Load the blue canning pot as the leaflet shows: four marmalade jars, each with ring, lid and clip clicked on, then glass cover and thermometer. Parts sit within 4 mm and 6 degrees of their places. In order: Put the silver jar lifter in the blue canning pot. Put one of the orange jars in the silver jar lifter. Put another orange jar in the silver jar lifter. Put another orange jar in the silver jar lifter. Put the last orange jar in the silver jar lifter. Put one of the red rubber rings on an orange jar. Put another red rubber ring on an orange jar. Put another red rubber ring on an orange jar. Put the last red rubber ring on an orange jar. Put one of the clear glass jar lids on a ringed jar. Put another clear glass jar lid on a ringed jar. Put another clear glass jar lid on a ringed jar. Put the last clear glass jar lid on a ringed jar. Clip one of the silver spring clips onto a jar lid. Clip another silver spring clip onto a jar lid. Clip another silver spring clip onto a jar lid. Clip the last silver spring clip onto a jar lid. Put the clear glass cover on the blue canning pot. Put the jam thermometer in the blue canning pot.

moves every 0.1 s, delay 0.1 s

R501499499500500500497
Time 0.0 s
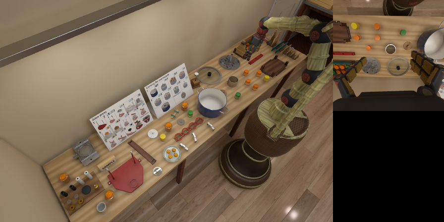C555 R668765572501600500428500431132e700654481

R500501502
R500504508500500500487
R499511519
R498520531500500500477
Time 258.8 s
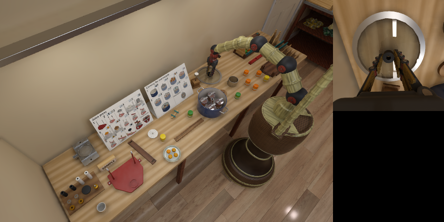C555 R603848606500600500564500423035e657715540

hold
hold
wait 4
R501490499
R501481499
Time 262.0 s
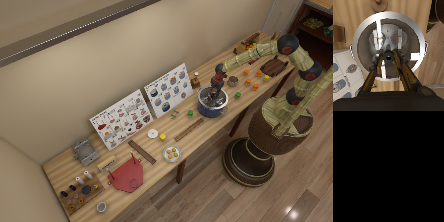C555 R594815512500600500564500423034e666673485

hold
hold
hold
hold
hold
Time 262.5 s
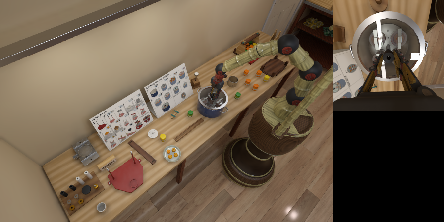C555 R594815512500600500564500423034e666673485

R502497501
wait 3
R501497500
R501498500
R502500501
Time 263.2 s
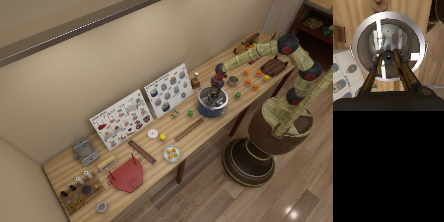C555 R594815512500600500564500423034e666673485

R502502501
R501502500
R501502500
R502502500
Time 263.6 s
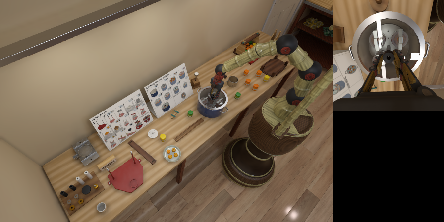C555 R594817513500600500564500423034e665674485

R502502500
R502502500
R501502499
R501501499
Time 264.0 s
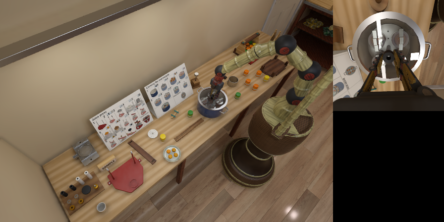C555 R594820513500600500564500423034e663675486

hold
R502497500
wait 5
R501498500500500500514
hold
hold
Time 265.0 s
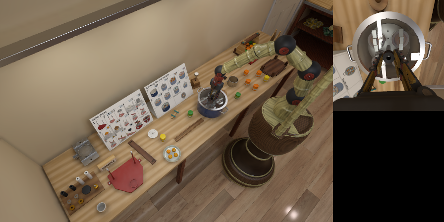C555 R594820513501600500564500423035e663676486

R502498500
hold
R502499500
hold
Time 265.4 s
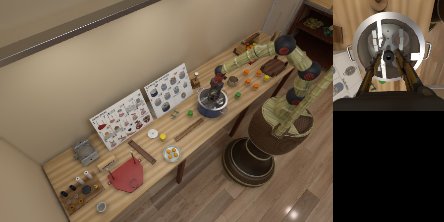C555 R594820513501600500564500423048e663675486

hold
R501497500
R502491500
R501482501
R499467505
R496457513
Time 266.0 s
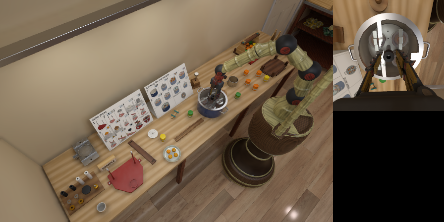C555 R594815513501600500564500423048e667672485

R488462531
R481474548500500500503
R476488559
R475496562500500500504
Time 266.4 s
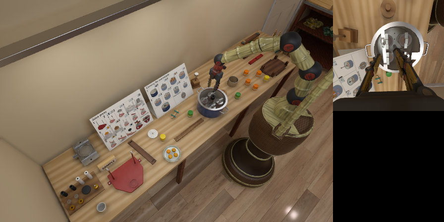C555 R587801528500600500564500423048e664674492

R475500562
R476499561501500501506
R477502561
R477505560
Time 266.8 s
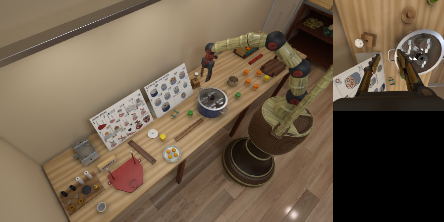C555 R576801555501600499564499423054e654685507

R479513554
R482518544
R490519526
R497515510
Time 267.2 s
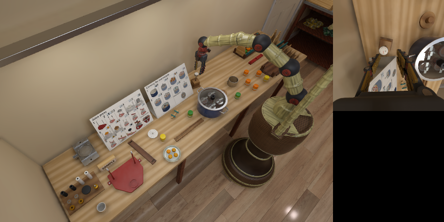C555 R567808577501600499564499423054e646699519

R501507502
hold
hold
hold
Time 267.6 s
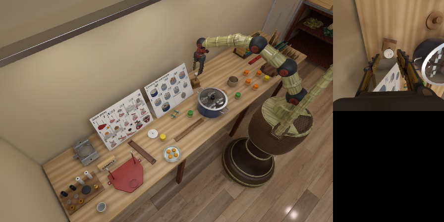C555 R567811578500600500564500423054e645700519

hold
hold
R501501499
R500506498
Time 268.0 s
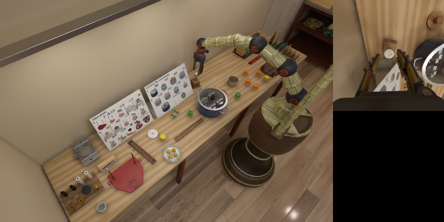C555 R566811578500600500564500423054e645701519

R501512498
R501515499
R501513500
R501509500
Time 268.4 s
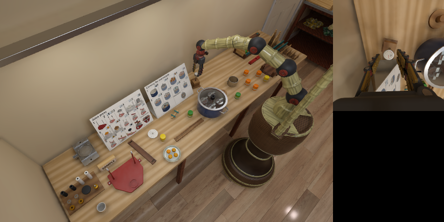C555 R566817577500600500564500423054e643704520

R502503500
hold
hold
R502499499500500500460
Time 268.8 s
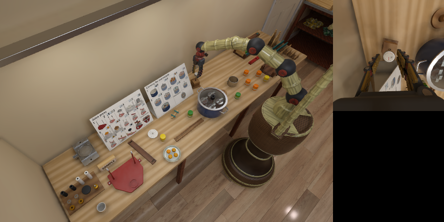C555 R566819578500600500564500423054e643704520

R502499500500500500460
R501498500500500500460
hold
R502498499
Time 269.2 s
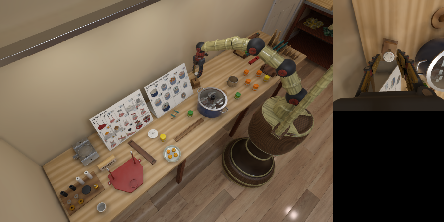C555 R566819578500600500564500423054e643704520

R502498499500500500460
R502498500500500500460
R501498500500500500462
hold
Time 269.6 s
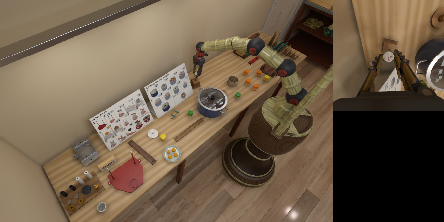C555 R566819577500600500564500423037e643704520

hold
R502498500500500501500
hold
hold
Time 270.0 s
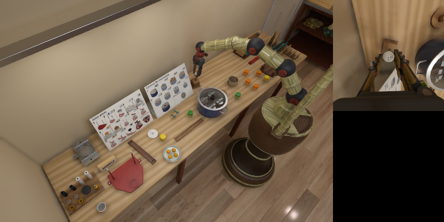C555 R566819577500600500564500423036e643704520

hold
R501491500
R501481500
R502464500
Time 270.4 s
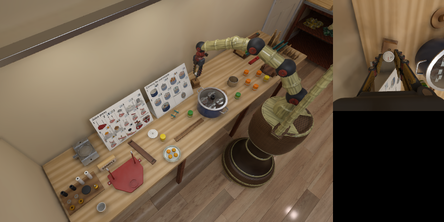C555 R566817577500600500564500423036e644703520

R503451498
R505439493
R507437485500499499500
R511441472500496499500
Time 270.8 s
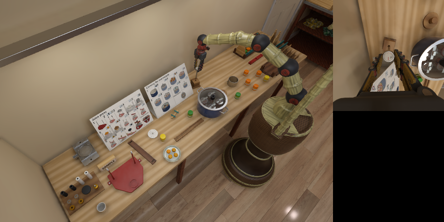C555 R567796576499600501564501423036e650691514

R515449459499494499500
R519458450499493500500
R522465445499492500500
R523476441499492499500
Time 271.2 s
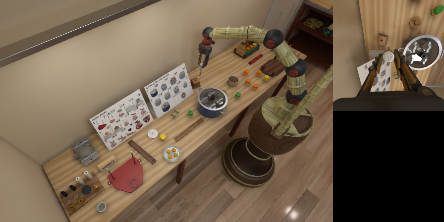C555 R573776557499600501571501429036e662674500

R523484439499493499500
R524494437499493499500
R523501438499493499500
R520514447498494499500
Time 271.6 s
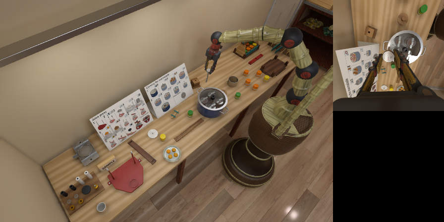C555 R583770531499600501578502437036e674665485

R515523460498495499500
R510525477
R505519491
R503509498
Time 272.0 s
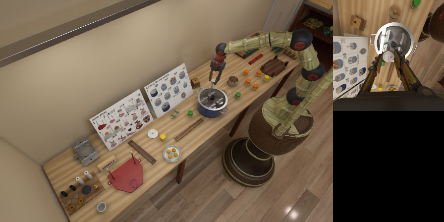C555 R588780517500600500581500442036e676664482

hold
hold
R502498499
hold
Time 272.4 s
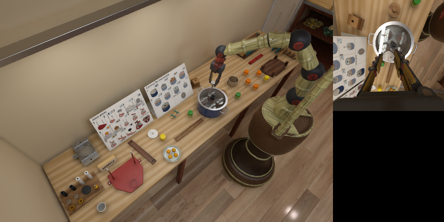C555 R588781516500600500581500442036e676664482

hold
R501499500
R501499500
hold
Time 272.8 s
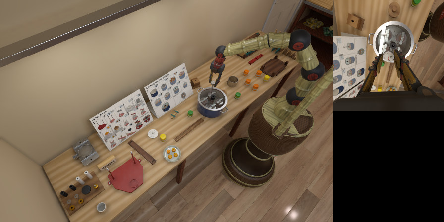C555 R588782516500600500581500442036e675665482

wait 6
R502497500
hold
hold
hold
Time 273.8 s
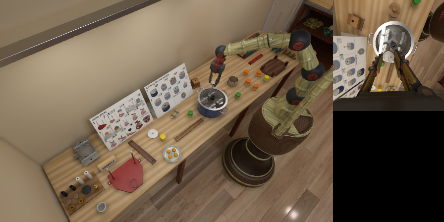C555 R588781516500600500581500442036e676664482

R508499496501500501500
R514499492502500501500
R517498490503500501500
R516499491502500501500
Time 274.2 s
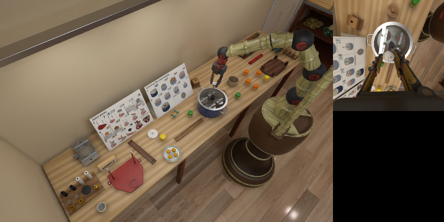C555 R592782514499600502581502442036e680663479

R510499495
hold
hold
hold
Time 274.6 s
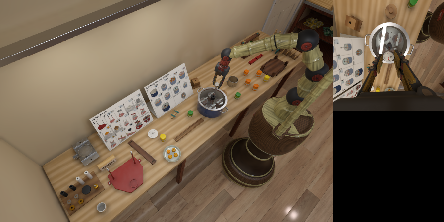C555 R594782512499600503581503442036e682662478

R502498500
R503500500
R502502500
R501503500
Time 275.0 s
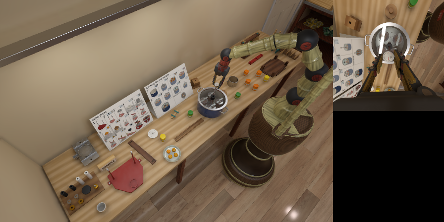C555 R594783512499600503581503442036e682662479

R501503500
R502502500
R502502500
R502502500
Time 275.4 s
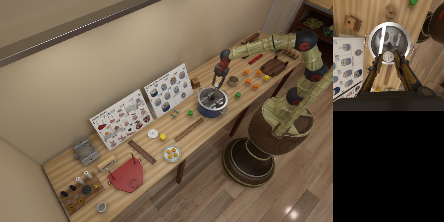C555 R594785512499600503581503442036e681663479

R501503500
R501502500
R501502500
hold
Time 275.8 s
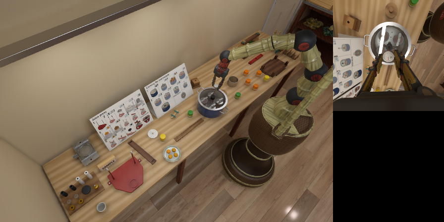C555 R594787512499600503581503442036e680663479

R502499499
hold
R502498500
R502499500
R502505500
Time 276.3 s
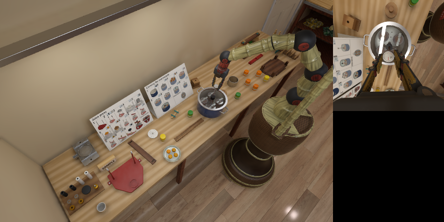C555 R594787512499600503581503442036e680663479

R501512500
R501520500
R501524500
R502527500
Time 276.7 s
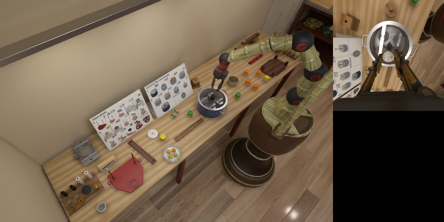C555 R594794512499600503581502442036e676666481

R502527500
R502527500
R502526500
R502522500
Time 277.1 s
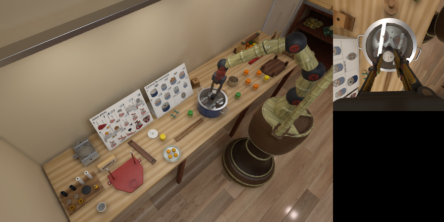C555 R594807512499600503581502442036e670670483

R502517500
R502512499
R501507500
hold
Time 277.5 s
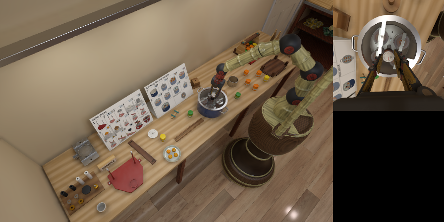C555 R594814512499600503581503442036e667673484

R502500500
hold
hold
R501498500
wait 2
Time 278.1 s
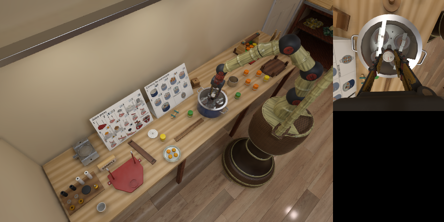C555 R594814512499600503581503442036e667673484

hold
R502498500500500500514
hold
hold
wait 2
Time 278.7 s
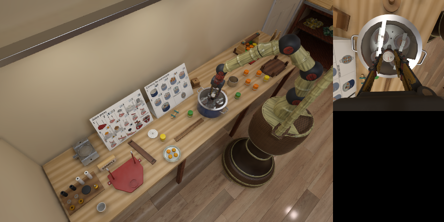C555 R594814512499600503581503442039e667673484

hold
hold
hold
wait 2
R502492500
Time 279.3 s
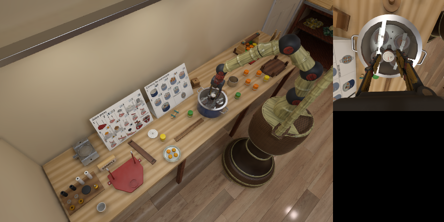C555 R594814512499600503581502442050e667673484

R503483499
R505467498
R511454496500500500518
R526450491
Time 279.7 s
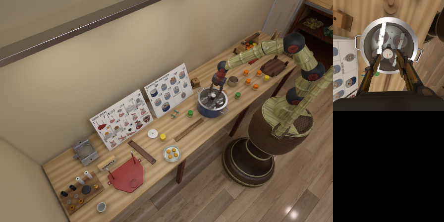C555 R596802512499600503581503442050e675667481

R541455485499500499535
R549467482498500499500
R547479483498500499536
R535489488498500498500
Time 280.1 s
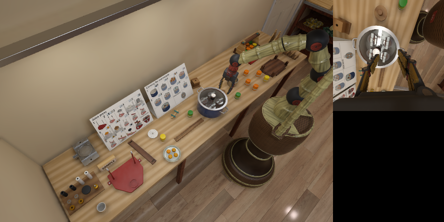C555 R614787504498600502581502442070e697659473

R522494493
R510497497
hold
hold
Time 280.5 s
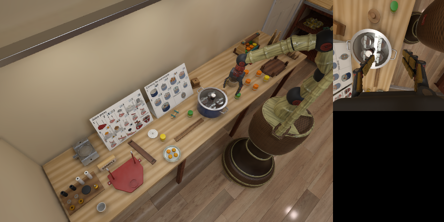C555 R620786503500600500581500442090e701658472

hold
hold
hold
R502499500
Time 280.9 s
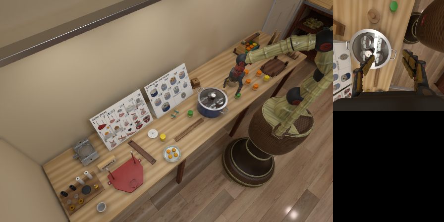C555 R620786503500600500581500442090e701658472

hold
hold
hold
hold
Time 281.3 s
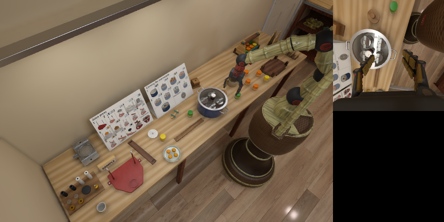C555 R620786503500600500581500442090e701658472

done
